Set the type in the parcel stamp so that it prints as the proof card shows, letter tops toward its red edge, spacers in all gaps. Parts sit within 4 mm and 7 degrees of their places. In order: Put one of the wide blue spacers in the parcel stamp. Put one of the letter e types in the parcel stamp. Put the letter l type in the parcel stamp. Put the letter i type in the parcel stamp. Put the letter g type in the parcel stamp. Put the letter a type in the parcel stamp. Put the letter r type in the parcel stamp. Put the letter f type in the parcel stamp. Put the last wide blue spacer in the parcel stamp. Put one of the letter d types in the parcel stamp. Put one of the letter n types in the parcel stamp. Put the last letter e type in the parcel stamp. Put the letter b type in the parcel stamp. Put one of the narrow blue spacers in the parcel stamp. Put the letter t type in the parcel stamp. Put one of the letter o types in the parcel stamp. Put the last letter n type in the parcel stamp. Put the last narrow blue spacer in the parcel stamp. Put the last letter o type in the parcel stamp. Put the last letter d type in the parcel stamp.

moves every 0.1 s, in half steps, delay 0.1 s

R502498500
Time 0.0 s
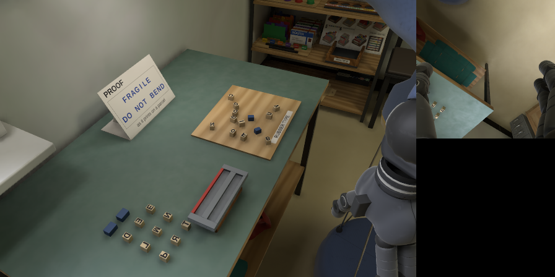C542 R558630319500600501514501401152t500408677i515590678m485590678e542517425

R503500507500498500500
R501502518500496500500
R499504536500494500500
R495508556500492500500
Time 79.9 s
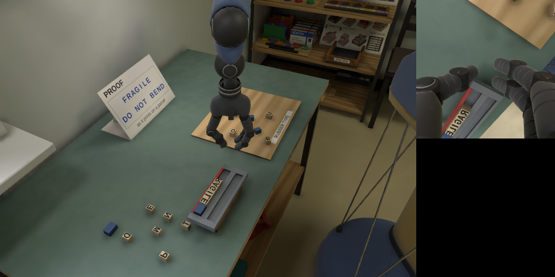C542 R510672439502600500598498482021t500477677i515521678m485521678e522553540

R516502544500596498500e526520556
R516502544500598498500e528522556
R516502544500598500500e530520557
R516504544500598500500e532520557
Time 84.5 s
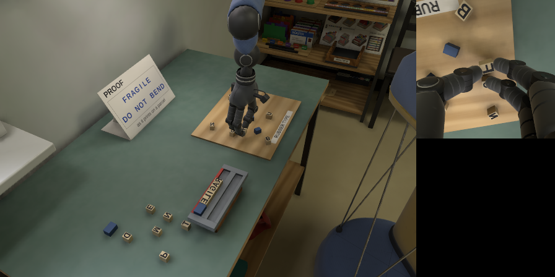C542 R521684469498600497439497421009t500484676i515520679m485511675e542563571

R498470487504434499500e492478490
R496466481504420501500e487472481
R497466475504412501500e484470477
R494468468504408501500e479474470
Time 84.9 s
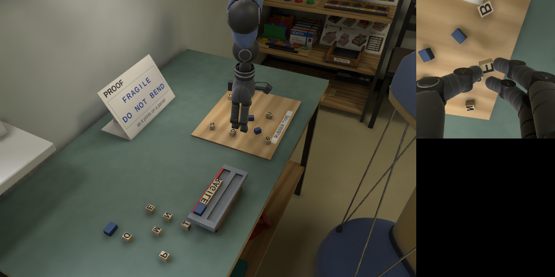C542 R520679467499600498478498403009t500484676i515520679m485511675e540558568

R492474466504408501500e476480465
R491478462504406503500e476482465
R491482462504406503500e478482467
R491486460503408505500e479490470
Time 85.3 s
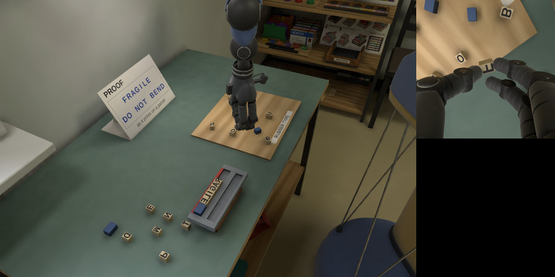C542 R518673461499600500544501410009t500484676i515520679m485511675e535553561

R489488459501408504500e482486468
R489490459501408504500
R489490459501408504500
R491494460499406504500
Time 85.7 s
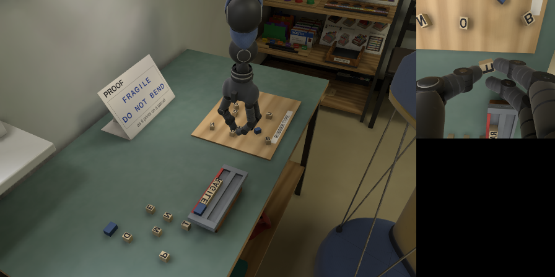C542 R515671451496600500594504467009t500484676i515520679m485511675e529549551

R489496459499406504500e490494486
R489496459497408504500e491492482
R489494459497406504500e493492484
R489496459497408504500t500508498i500485495e491498482
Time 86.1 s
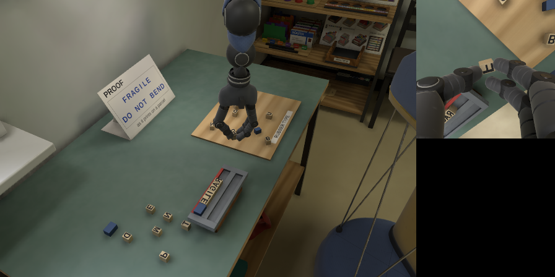C542 R512671442496600495593505535009t500484676i515520679m485511675e527547546

R489496459497408504500e491500484
R487496459495406503500e491498482
R487498459496408501500e488496475
R487496459496406501500e487492471
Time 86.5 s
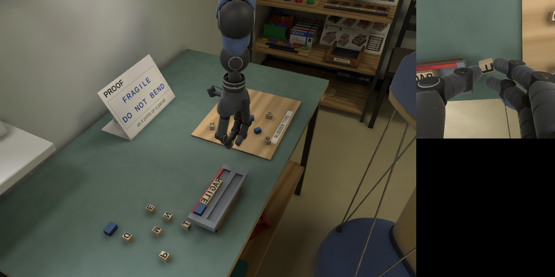C542 R510670435499600492557508582009t500483677i515520679m485511675e525546542

R489498459496408499500
R489498459496408499500
R489498459496408499500
R487496459498416500500e481482441
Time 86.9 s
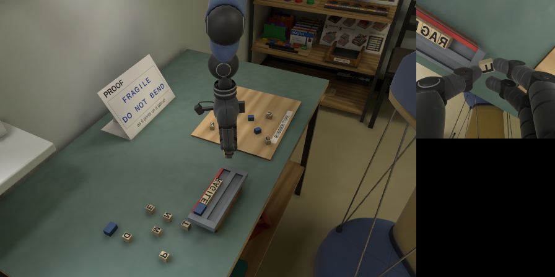C542 R507671426506599490492510599009t500483677i515519679m485511675e521544533

R488496457498426500500e481478437
R490498457498442500500
R491502464500458500500
R493504470500476500500
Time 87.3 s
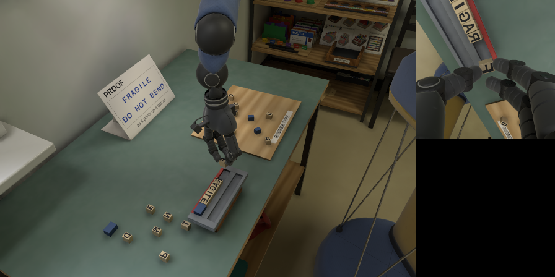C542 R505671418512599493442512580009t500483677i515519679m485511675e517539521

R494504477
R499506485
R502504492
hold
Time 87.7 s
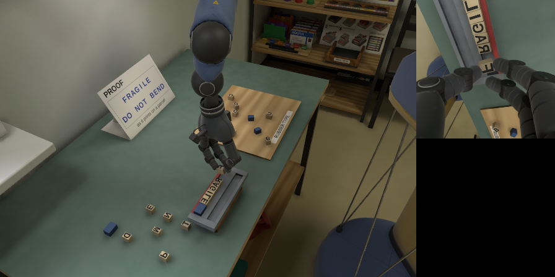C542 R503672413513599495433513574009t500483677i515519679m485511675e515540514

hold
hold
R500508500496496497500
R498518500493494495500
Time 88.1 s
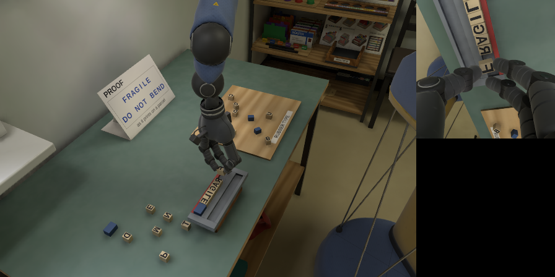C542 R503673413513599494433514573009t500483677i515519679m485511675e515541515

R498518500495496495500
R501514496498498498500
R503510496
R500508498
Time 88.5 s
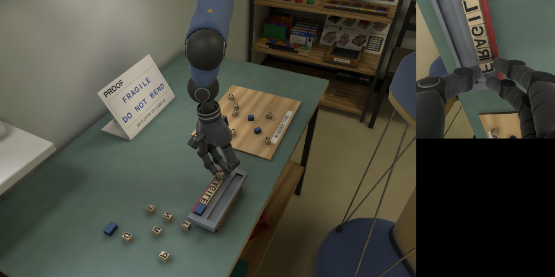C542 R502677413516598492432517571009t500483677i515519679m485511675e514544515

R498506500
R500508500502500502500
R502506498504500509500
R507502493509500518500
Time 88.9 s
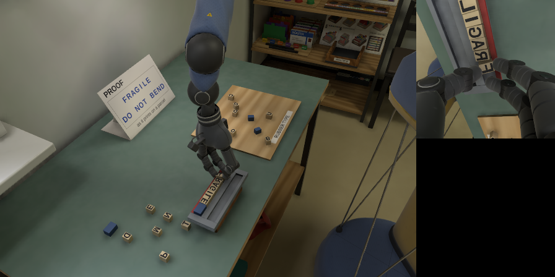C542 R502679413513599493431514571010t500483677i515519679m485511675e514545514

R510502492512500523500
R508502491512500523500
R507500495509500516500
hold
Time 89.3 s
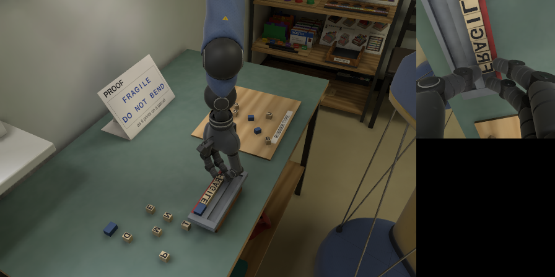C542 R503680412500600500430500572010t500483677i515519679m485511675e513542508

hold
hold
Rt500505498i500493497
Rt500501500i500499500
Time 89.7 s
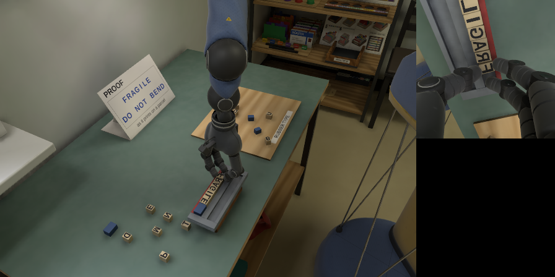C542 R503680412499600501430498572010t500483677i515519679m485511675e513541506

Rt500498500i500501500m500502500
Rt500497500i500502500m500503500
Rt500496500i500503499m500504500
hold
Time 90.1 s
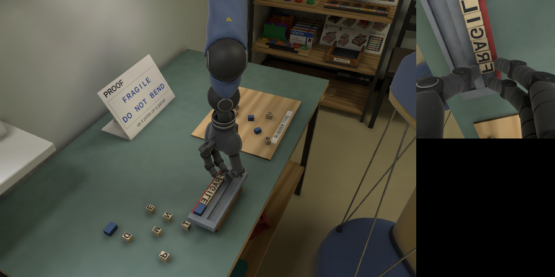C542 R503680412499600501430498572015t500480677i515522679m485513675e513541506

Rt500497500
Ri500499500
R502496498t500498500
R502490498
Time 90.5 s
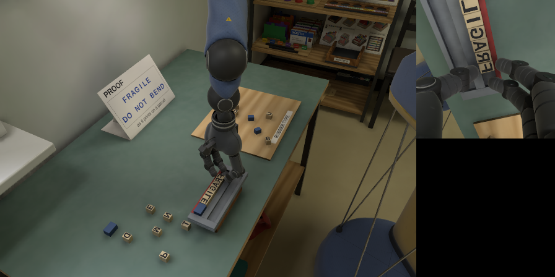C542 R503680412499600501430498572018t500478676i515523678m485515675e513541506

R502480498t500499500m500501500
R502468498m500504502e505480505
R493464495i500499500m500505502e506478503
R476470487e502486492
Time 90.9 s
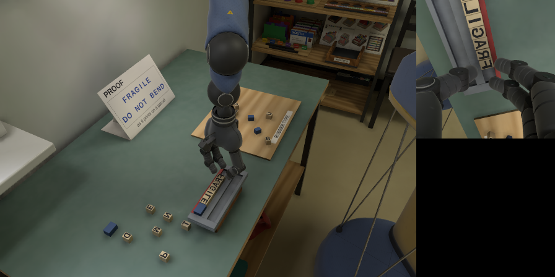C542 R502674412498600501430498572021t500477677i515522678m485518677e514537507

R455480479500502498500m500503501e497496481
R432488471500504500500e494502468
R413496463t500501500
R400496457502504502500
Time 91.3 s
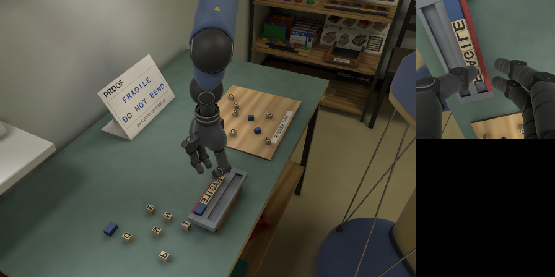C542 R491672407499600501431499573021t500477677i515521678m485520678e513536503

R393496455502506502500
R393498453500506502500
R393502453499504504500
R393504453499504504500
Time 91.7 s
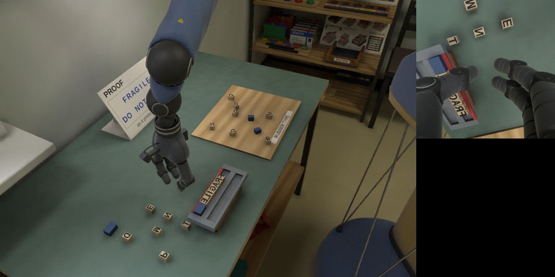C542 R465672397499600501434498575021t500478676i515521678m485520678e510540485

R391508453501506504500
R393514455501506504500
R396520456
R404528459499504504500
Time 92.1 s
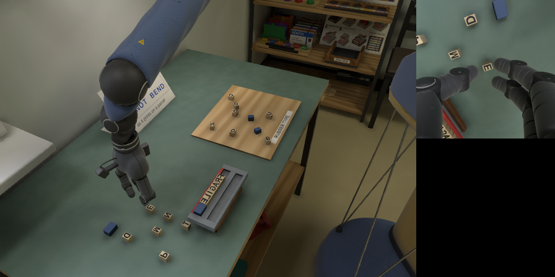C542 R445675388499600502437498578021t500478676i515521678m485521678e509546470

R421538467
R446542475501502506500
R468538486501502506500
R487530493
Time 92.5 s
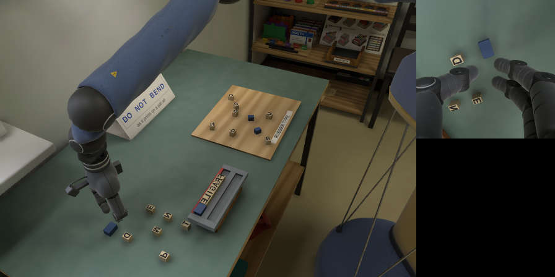C542 R429683382498600502439497579021t500478676i515521678m485521678e510557451

R496518497
hold
hold
hold
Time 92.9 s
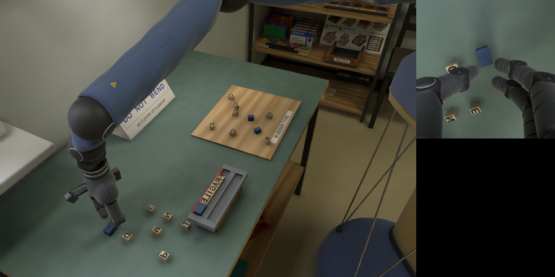C542 R428686381497600502439497579021t500478676i515521678m485521678e510561448

R499512496t500498500i500501500m500502500
R494524491
R496528491
R499522496i500501500
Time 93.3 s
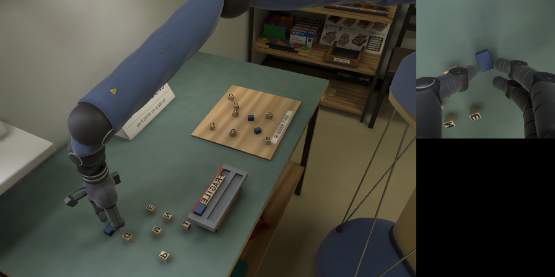C542 R427691380497600502439497579024t500476677i515522678m485522678e510565445

R502516498
R504510501
R504504501
hold
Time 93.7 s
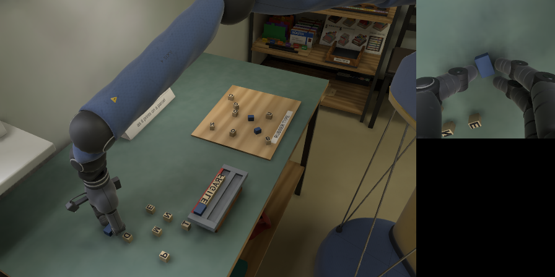C542 R427694380497600502439497579024t500476677i515523678m485522678e510567445

hold
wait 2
R502496498t500504500i500495500m500497500
Rt500505500i500494500m500496500
Rt500505500i500494500m500496500
